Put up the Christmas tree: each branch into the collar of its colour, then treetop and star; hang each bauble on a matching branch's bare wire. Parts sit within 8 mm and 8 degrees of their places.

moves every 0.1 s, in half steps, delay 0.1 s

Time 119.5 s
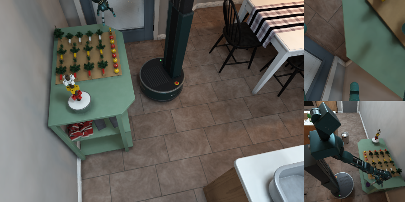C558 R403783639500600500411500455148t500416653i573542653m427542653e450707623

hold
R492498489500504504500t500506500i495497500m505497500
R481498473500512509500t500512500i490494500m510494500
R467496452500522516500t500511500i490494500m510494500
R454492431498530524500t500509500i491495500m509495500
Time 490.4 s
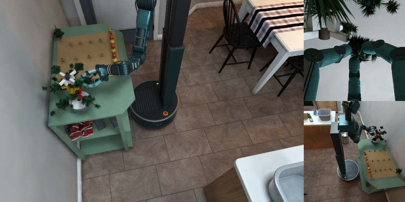C558 R408727422412509454540463416017t500486652i519511652m487507652e482748489

Ri487495494m510496495
Ri487495494m510496495
Ri487495494m510496495
Ri487495494m510496495
Rt500504498i490496496m508497497
Rt500501499i496499499m503499499
Rt500499500i501500500m499500500
Rt500499500i501501500m499501500
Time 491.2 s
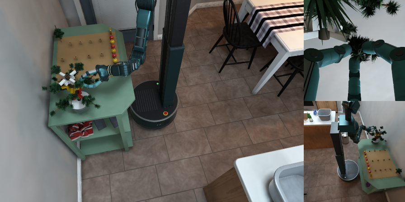C558 R408728421412508454541464416018t500486652i520511652m487508652e483748489

Rt500498500i501501500m498501500
Rt500498500i502501500m498501500
Rt500493500i505503500m494503500
Rt500490500i507504500m492505500
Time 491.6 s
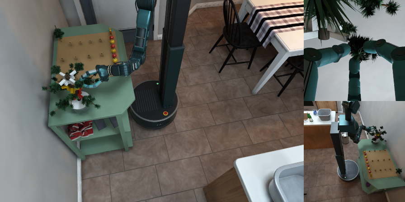C558 R408728421412508454541464416023t500483652i522512653m485509652e483748489

Rt500491501i504502500
Ri501501500
R501500502i498499500m498501500
R509500506t500499500i497498500
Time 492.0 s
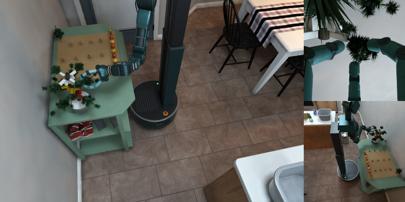C558 R408728421412508454541464416039t500473653i527515653m477513652e483748489

R519498511
R529498515
R534498518
R530496516
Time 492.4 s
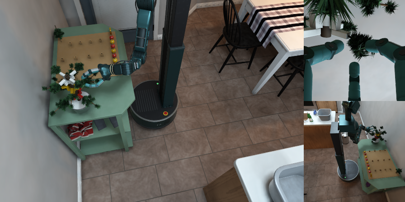C558 R412727423412508454541464416038t500473653i524514653m477513652e485749491

R522498512
R512498507
hold
hold
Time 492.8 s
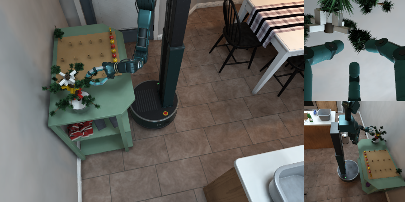C558 R417727426412508454541464416038t500472653i524514653m477514652e487750493

hold
R493490507489508502500
R485478517478516503500
R477466527466526506500
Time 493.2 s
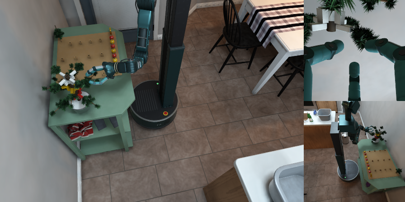C558 R416725427410505457538460417038t500472653i524514653m477514652e487750493

R472456533454534511500
R466452539448536513500
R462450544448538515500
R459450546448538515500
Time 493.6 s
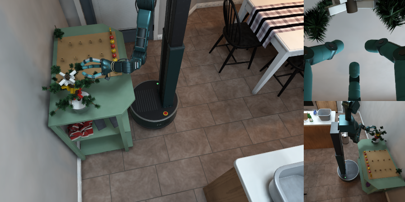C558 R409715436403487482522435428038t500472653i524514653m477514652e484747488

R453452548447538514500
R444454554447538514500
R438458558448536513500
R431464562451536509500
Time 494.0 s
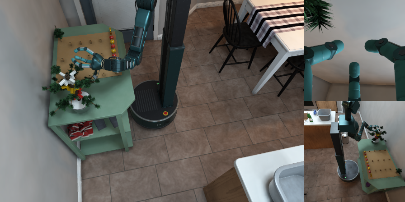C558 R398704448405476518513413453038t500472653i524514653m477514652e477741481

R427472567456534505500
R427484570462532504500
R427496575468528502500
R432508579474526498500
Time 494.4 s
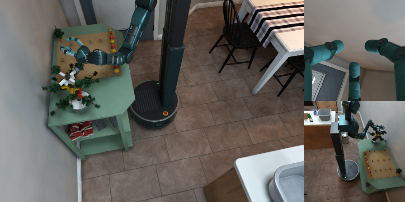C558 R383700464414482549509402481038t500472653i524514653m477514652e463732477

R436518581479524494500
R439526581484520494500
R443534581487518492500
R449540582491516489500
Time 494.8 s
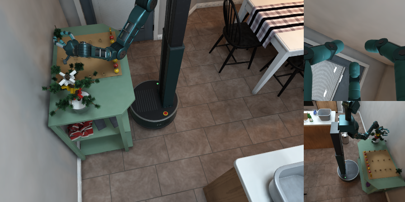C558 R369705482424493565504400494038t500472653i524514653m477514652e451729482

R451544582494514487500
R454546583496510486500
R457548584496508486500
R459550582497508485500
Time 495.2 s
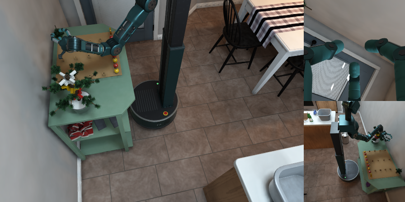C558 R358715501431504572494400499038t500472653i524514653m477514652e443729491

R460550581499506484500
R461550583500502486500
R460550584498500487500
R461550586498500487500
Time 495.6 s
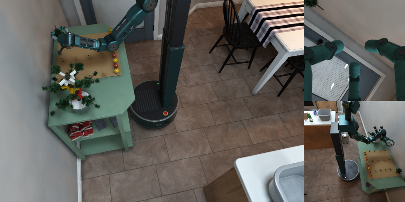C558 R350726519434511574483401500038t500472653i524514653m477514652e438731501

R463550585498498487500
R464550584496496491500
R464550584496496493500
R463552585494496499500
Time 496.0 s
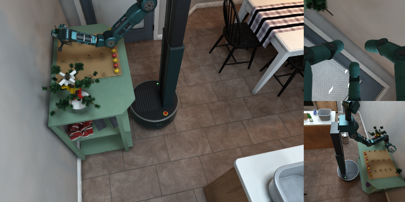C558 R341737538434518573475403502038t500472653i524514653m477514652e434732512

R464552586491494504500
R466552587488496510500
R468552586487496516500
R472550581484496520500
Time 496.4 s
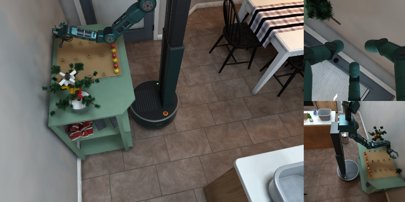C558 R333749557432520570479402508038t500472653i524514653m477514652e433733524

R475544574483496521500
R483532557488496518500
R489522538492496513500
R495512518
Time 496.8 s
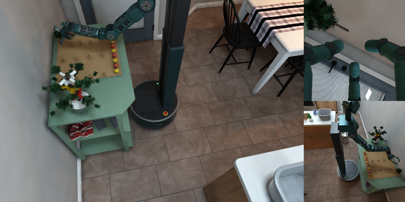C558 R328758571427517567492402517038t500472653i524514653m477514652e435735533

hold
hold
hold
R500500500
R500508500e500508500
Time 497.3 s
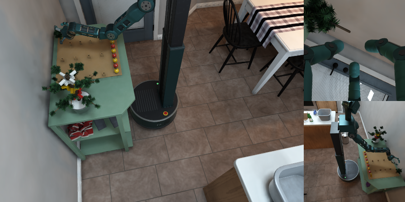C558 R328759573427517566494402519038t500472653i524514653m477514652e435736535

R500522500e500522500
R500536500e500534500
R500546500e500540500
R500550500e500540500
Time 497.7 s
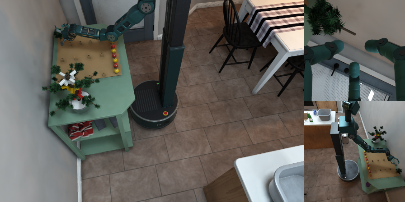C558 R328763573427517566494402519038t500472653i524514653m477514652e435740535

R500544500e500538500
R500534500e500538500
R500536500e500538500
R499538498e500538500
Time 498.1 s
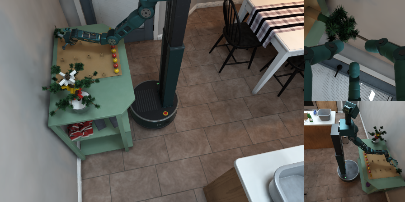C558 R328773573427517566494402519038t500472653i524514653m477514652e435748535

R499538498e500538500
R500538500e500538500
R500536500e500538500
R500530500e500538500
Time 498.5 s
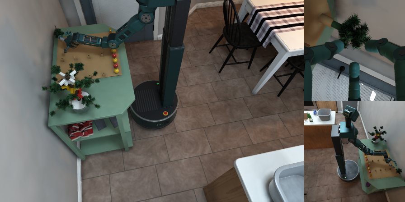C558 R328782572427517566494402519038t500472653i524514653m477514652e435757535

R500516500e498530501
hold
hold
hold
